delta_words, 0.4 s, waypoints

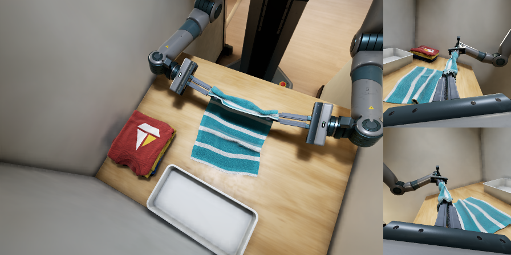R 8 672 354, 84 15 -52, -54 37 -76, 5. L 190 670 261, -91 24 33, 23 -36 90, 5. Camera 812, -12 94 33, 99 12 0

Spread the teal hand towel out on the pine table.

R right 5 down 14 away 12 tipaway 17 cw 3 tipright 11 open 2 L right 7 down 14 away 12 tipaway 18 ccw 5 tipright 7 close 5
